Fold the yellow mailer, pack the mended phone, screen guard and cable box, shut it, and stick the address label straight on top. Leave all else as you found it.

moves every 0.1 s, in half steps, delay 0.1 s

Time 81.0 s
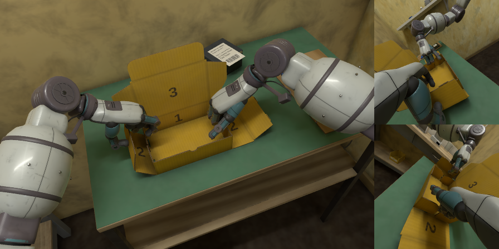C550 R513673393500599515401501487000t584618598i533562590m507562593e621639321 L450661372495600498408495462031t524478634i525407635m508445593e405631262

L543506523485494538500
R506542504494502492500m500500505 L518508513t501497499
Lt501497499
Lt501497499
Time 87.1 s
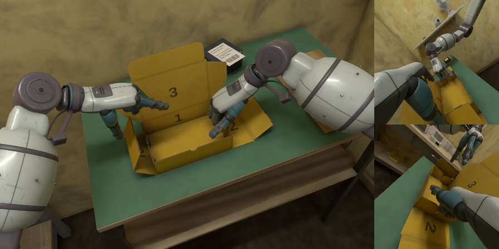C550 R513672393499599514401501487000t584618598i532562591m507561594e621639321 L454641371526594521412532465083t522512652i521372653m509445593e401634251

Ri500500501m500501504 L482512499504502490500t500487500i500509501
R504536502 L480512499506502488500t500490500i500510501
L482512499506502488500t499490500i500510500
Ri501500500 L482514499504500490500t500489500i500510500
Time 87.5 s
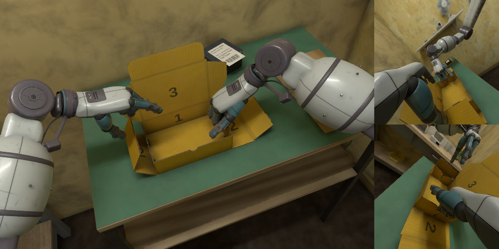C550 R513672393499599514401501487000t584618598i532562591m507562594e621639321 L451643370533591524414539468061t522496653i521383655m509445593e402636247

L480514497504502488500t500489500i500511500
L474516495507502484500t500489500i500511500
L472518495509502482500t500490500i500511500
L472518495509502482500t500491500i500511500
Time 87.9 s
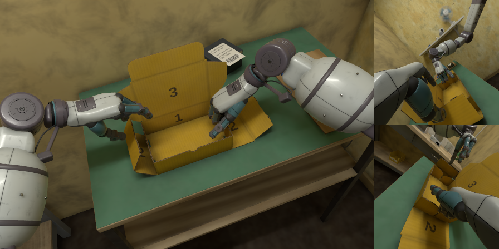C550 R513672393500599514401501487000t584618598i533562590m507562593e621638321 L447644368542586528418549471042t521483653i521396655m509445593e403640243

L472518495509502484500t500492500i500511500
Rm501501504 L474518495507502484500t500499500i500505500m500500499
L474518495507502484500t500503500i500501500
L474518497509502484500t500501500i500502500
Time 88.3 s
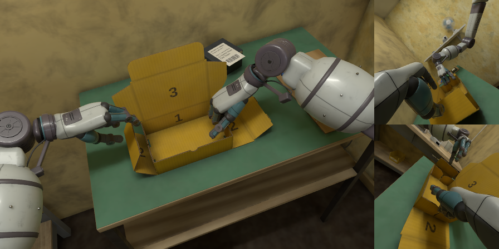C550 R513672393500599514401501487000t584618598i533562590m507562594e621639321 L442646366552579533424560475029t521476653i522407655m509445593e406644240

L474520497509502484500t500497499i500504499
L474520497507502484500t501484497i502517497m500500498
L478520497506502486500t500499500i500502500m500500501
Ri499500502 L482522499506502488500t500497500i500502500m500500501
